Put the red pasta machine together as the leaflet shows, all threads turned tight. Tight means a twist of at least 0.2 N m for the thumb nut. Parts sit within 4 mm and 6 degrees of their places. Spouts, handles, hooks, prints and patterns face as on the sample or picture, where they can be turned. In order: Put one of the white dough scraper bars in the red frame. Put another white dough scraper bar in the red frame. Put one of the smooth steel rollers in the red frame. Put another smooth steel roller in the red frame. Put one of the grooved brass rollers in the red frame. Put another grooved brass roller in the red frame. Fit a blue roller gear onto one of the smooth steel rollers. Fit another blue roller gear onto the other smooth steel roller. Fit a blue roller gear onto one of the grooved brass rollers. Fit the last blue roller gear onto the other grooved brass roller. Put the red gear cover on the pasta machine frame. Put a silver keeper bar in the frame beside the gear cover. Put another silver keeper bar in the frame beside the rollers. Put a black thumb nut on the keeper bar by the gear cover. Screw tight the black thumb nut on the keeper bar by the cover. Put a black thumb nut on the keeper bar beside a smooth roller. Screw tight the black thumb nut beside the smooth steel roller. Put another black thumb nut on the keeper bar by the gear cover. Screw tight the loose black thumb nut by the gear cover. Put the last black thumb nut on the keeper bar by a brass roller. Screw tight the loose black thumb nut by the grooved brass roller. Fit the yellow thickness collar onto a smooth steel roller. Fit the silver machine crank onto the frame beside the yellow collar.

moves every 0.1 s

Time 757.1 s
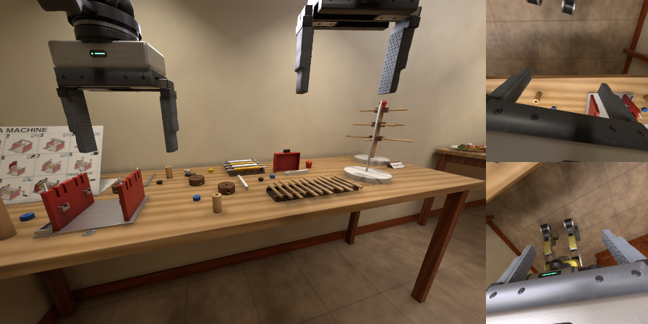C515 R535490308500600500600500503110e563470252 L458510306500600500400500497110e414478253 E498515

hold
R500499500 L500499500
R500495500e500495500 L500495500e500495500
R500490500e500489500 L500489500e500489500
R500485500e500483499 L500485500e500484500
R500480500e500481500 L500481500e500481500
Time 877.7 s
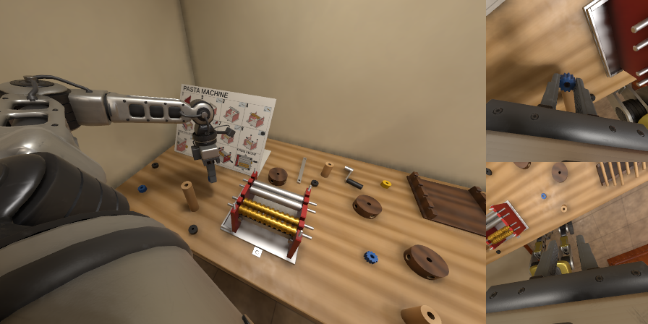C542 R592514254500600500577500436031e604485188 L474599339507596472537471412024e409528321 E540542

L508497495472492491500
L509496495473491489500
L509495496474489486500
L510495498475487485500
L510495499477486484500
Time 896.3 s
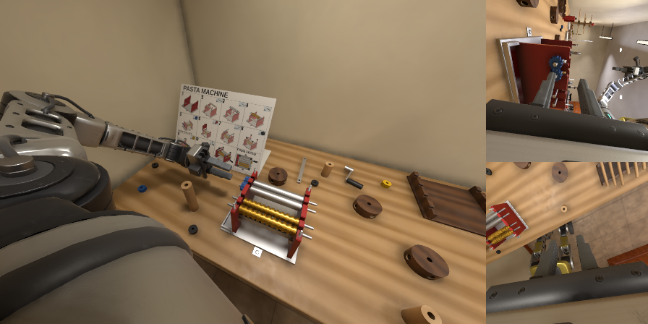C542 R592514254500600500577500436031e604485188 L490586336592510463501403477038e404532316 E540542

L502478515531497503500
L503478516531498503500
L503479516531499504500
L502481516530501505500
L502484516530502506500
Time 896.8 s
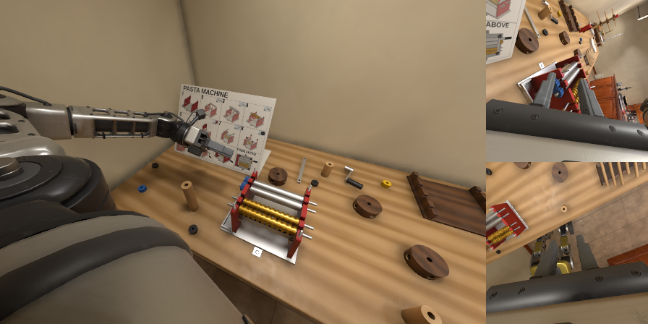C542 R592514254500600500577500436031e604485188 L491575344592532477508428431038e396528307 E540542

L503486519530503507503
L504486524530505508500
L504490528529506509507
L504496531527506509500
L504500527523506508509
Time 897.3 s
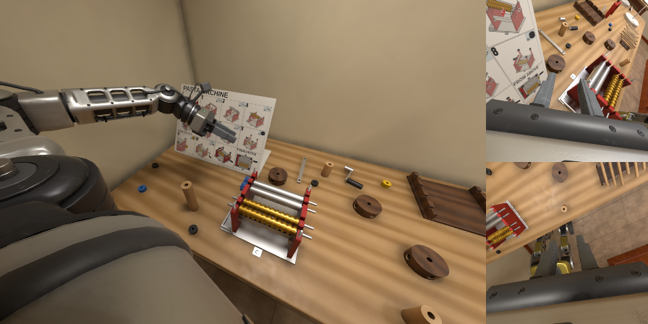C542 R592514254500600500577500436031e604485188 L493569358583555495507481402039e398528309 E540542

L503501519517505507500
L501501511510503505500
L500501505504501502500
hold
hold
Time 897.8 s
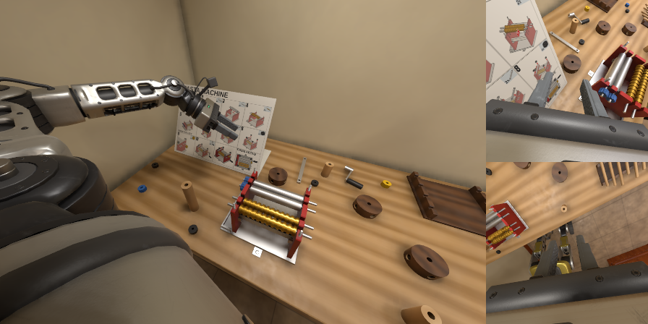C542 R592514254500600500577500436031e604485188 L494569364579561501502498400047e400528312 E540542

L500500499
hold
hold
L500500499
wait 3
B500500498
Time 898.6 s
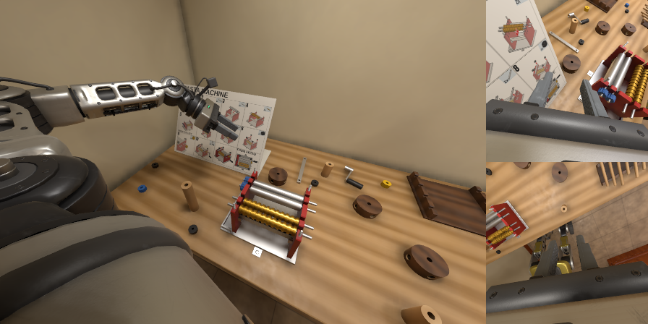C542 R592514254500600500577500436031e604485188 L494569363579561501503498400047e400528311 E540542

B500500493
B500500485
B500500477
B500500469
L501500500 B500500462
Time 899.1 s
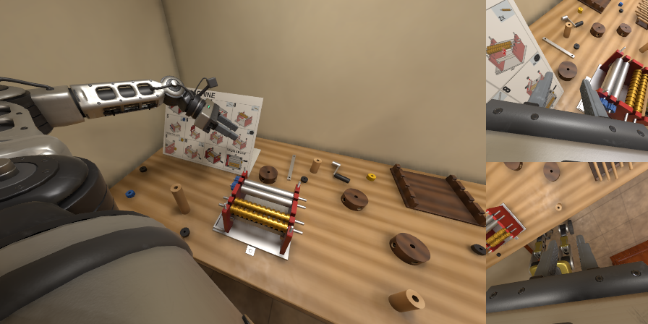C542 R592514254500600500577500436031e604485188 L494569363579561501503498400047e400528311 E540542

R500500499 B500500455
B500500448
B500500441
L501500500 B500500436
B500500431
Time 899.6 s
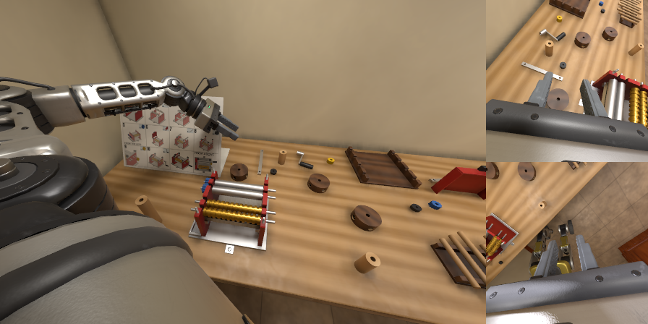C542 R592514254500600500577500436031e605485191 L495569363579561501502498400047e398528309 E540542

B500500427
R501500499 B500500424
B500500421
B500500418
B500500417
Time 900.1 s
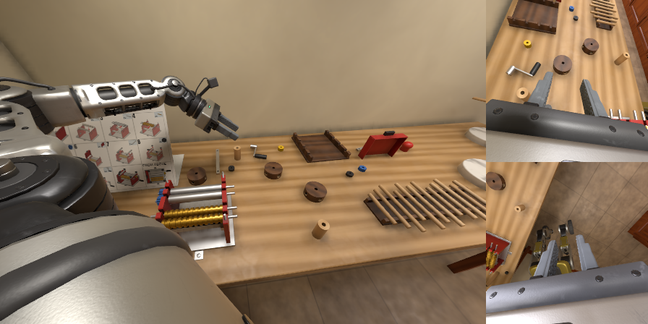C542 R592514254500600500577500436031e605486191 L495569363579561501502498400047e397528309 E540542

B500500416
B500500416
B500500417
B500500420
B500500422
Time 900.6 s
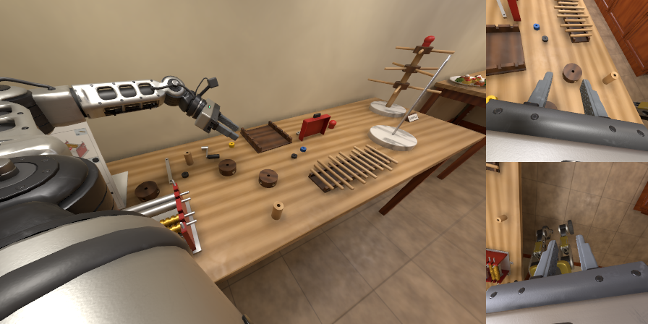C542 R592514254500600500577500436031e605486191 L495569363579561501502498400047e398528309 E540542

B500500425
B500500429
B500500434
B500500439
B500500445
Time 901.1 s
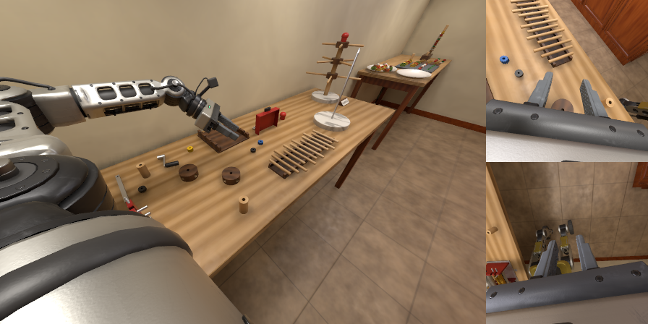C542 R592514254500600500577500436031e604486188 L495569363579561501502498400047e400528312 E540542

R499500501 B500500451
B500500458
L499500500 B500500465
B500500473
B500500481
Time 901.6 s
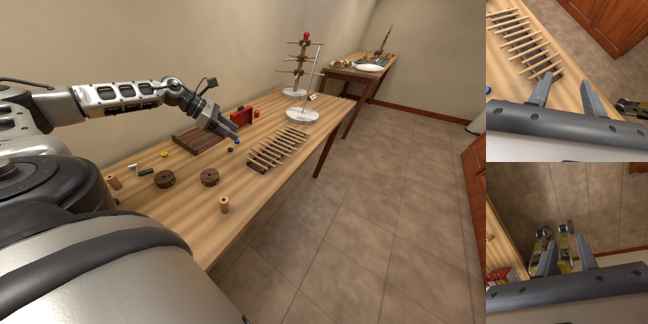C542 R592514254500600500577500436031e604485189 L494569363579561501502498400047e399528311 E540542

L499500500 B500500489
R500500501 L498500500
hold
hold
hold
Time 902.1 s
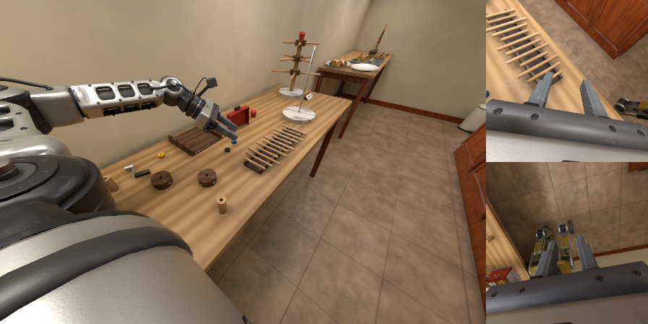C542 R592514254500600500577500436031e604485188 L494569363579561501503498400047e400528311 E540542

L500503505505502503500
L499507511512504506500
L499512517518507509500
L498515521522510512500
L498517523524512514500
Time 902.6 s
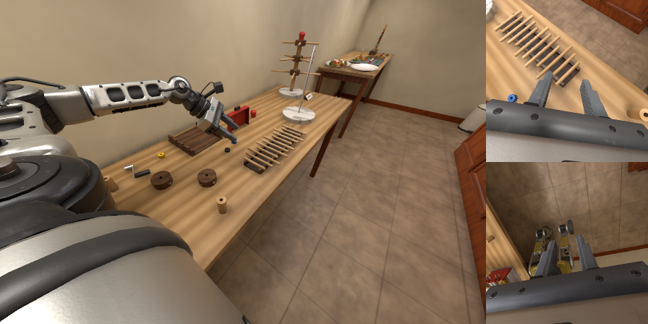C542 R592514254500600500577500436031e604485188 L493575371570571511488526404047e403529315 E540542

L498517524524512515500
L498516525523513517500
L497516525522514518500
L497516524521514518500
L497516524520514519500
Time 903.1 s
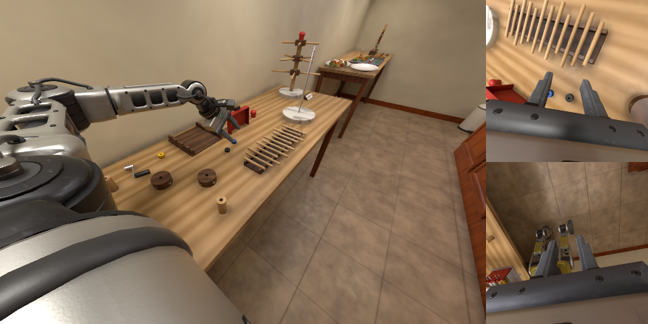C542 R592514254500600500577500436031e604485188 L492583384550582528453552429047e409531321 E540542

L497516524518515520500
L497516524517516521500
L496516524516516522500
L496515524515516523500e520502513
L497515524513516523500e522501513
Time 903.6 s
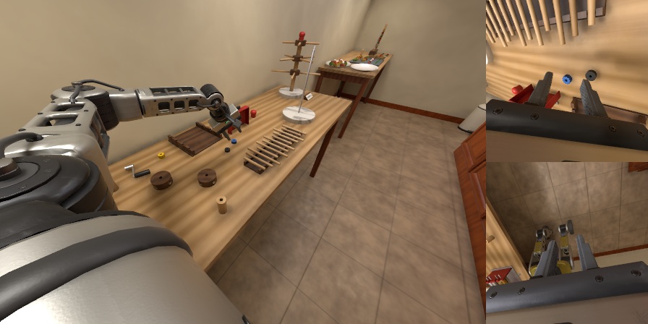C542 R592514254500600500577500436031e604485188 L490592397525587542416541464047e420533328 E540542

L497514524512516524500
L496514523510516525500
L497514522509516524500
L497516521507513521500
L497518520505510517500
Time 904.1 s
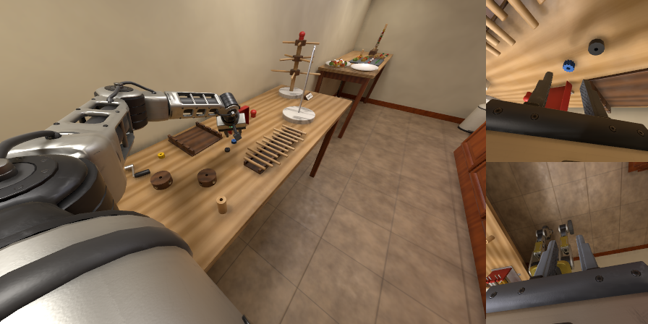C542 R592514254500600500577500436031e604485188 L489599408503586551401508493047e433535335 E540542

L498518517502506509500
L500516512
L500509505
L500502501
L500500500
hold
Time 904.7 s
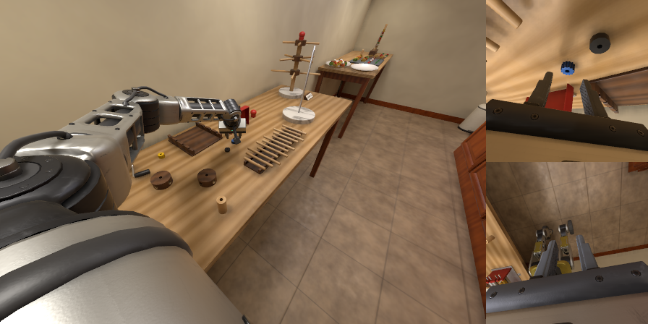C542 R592514254500600500577500436031e604485188 L488606414499585553400500498047e439538336 E540542

L500501501
L500506503
L500512506500500501500
L500516509
L499517510
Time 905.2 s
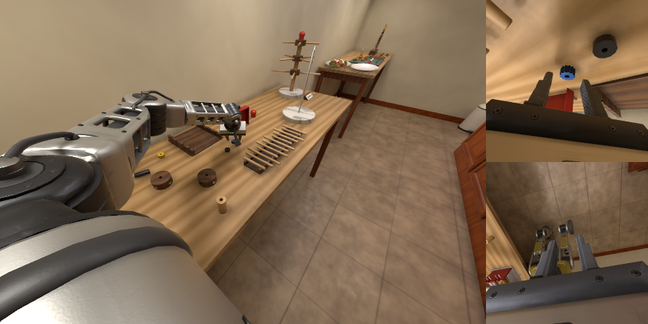C542 R592514254500600500577500436031e604485188 L488611417498585553400499498047e442540337 E540542

L499515509
L499512507
L500506505
hold
hold
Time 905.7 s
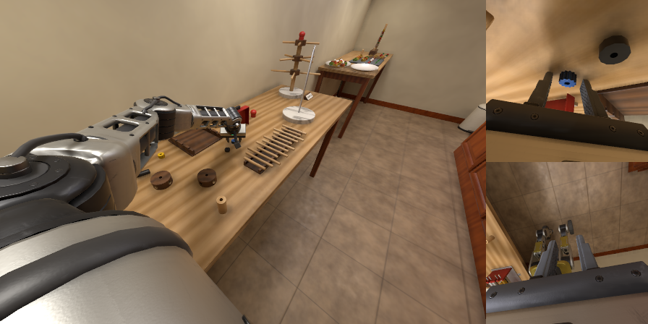C542 R592514254500600500577500436031e604485188 L488615419499585553400499498047e447543337 E540542

L499500500501499500460
L499500500500499500460
L500500499500500500465
hold
L500499500
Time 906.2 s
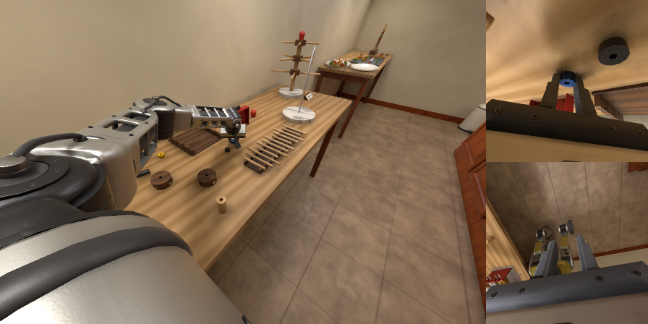C542 R592514254500600500577500436031e604485188 L488615419498585553400500497024e447543337 E540542

L500494500
L500488499
L500482494
L501479488
L500477483
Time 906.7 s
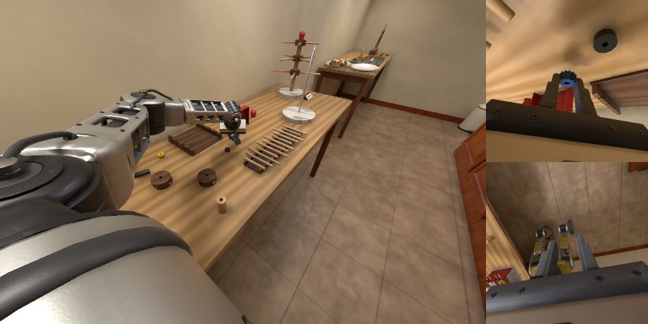C542 R592514254500600500577500436031e604485188 L488607416498585553400500498024e442540337 E540542

L500477481
L500482485
L501488490
L501495495
L500498499
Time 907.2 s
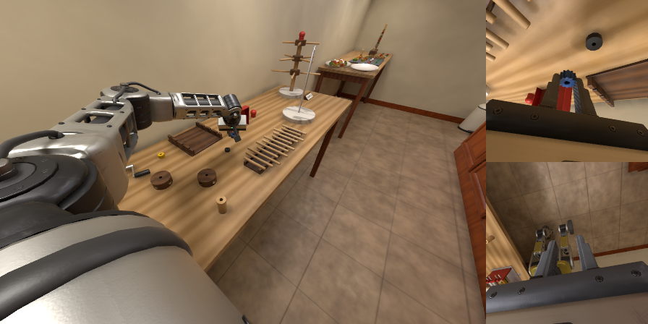C542 R592514254500600500577500436031e604485188 L488600410498585553400499497023e435536335 E540542

hold
hold
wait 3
L501501501
hold
hold
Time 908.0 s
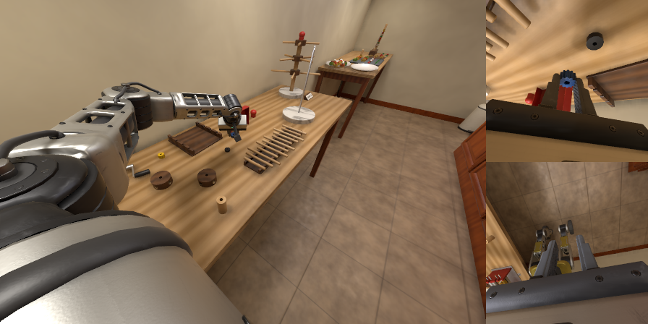C542 R592514254500600500577500436031e604485188 L488600410498585553400500497023e436536336 E540542

hold
L501496492495497496500
L502492483490494492500
L504487473485489489500
L505485465480486487500
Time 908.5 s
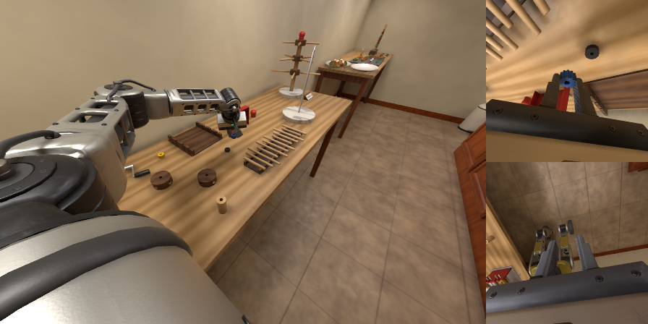C542 R592514254500600500577500436031e604485188 L489597403503591542401509488023e433534335 E540542

L506483461477484486500
L506482460476483487500
L506481459475482489500
L506481459474482491500
L506480459473483493500e498493500
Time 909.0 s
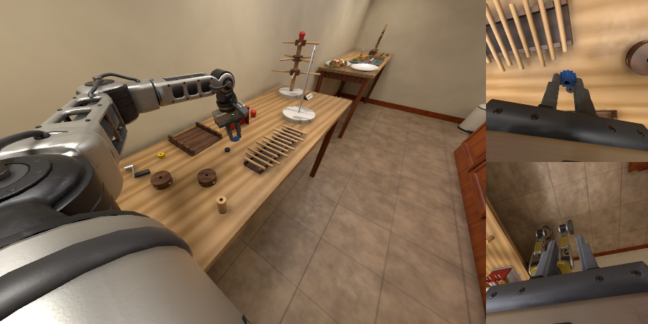C542 R592514254500600500577500436031e604485188 L492587382517599503414516452023e428532333 E540542

L506479459473483495500
L505479459472482497500
L505479459472483498500
L505479461472484500500
L505479463474486501500
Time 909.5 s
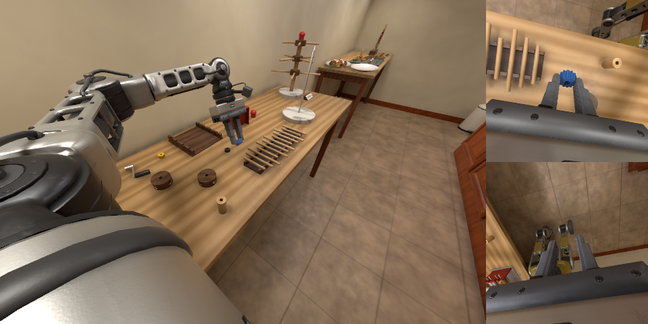C542 R592514254500600500577500436031e604485188 L495576360528588462434489426023e427530332 E540542

L504483471479490502500
L503489480485493502500
L502495490492496501500
hold
hold
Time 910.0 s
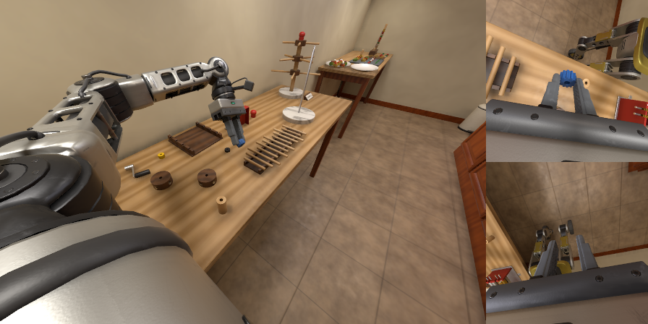C542 R592514254500600500577500436031e604485188 L497571351531578446444470423023e426531332 E540542

hold
B500500502
B500500506
B500500513
B500500520
L499500500 B500500527
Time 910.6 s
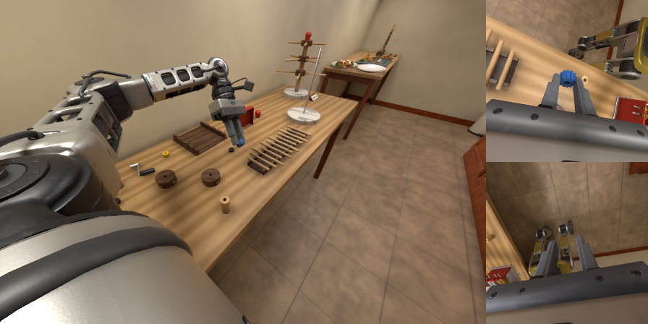C542 R592514254500600500577500436031e604485189 L497571351531578446444470423023e425531332 E540542

B500500533
R500500501 B500500540
B500500546
L499500500 B500500551
R499500500 B500500557
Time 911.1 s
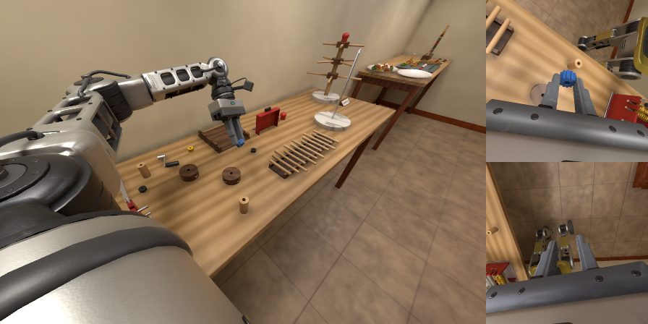C542 R592514255500600500577500436031e604485188 L496571351531578446444470423023e426531332 E540542

B500500562
B500500566
B500500570
B500500574
R500500501 L499500500 B500500578
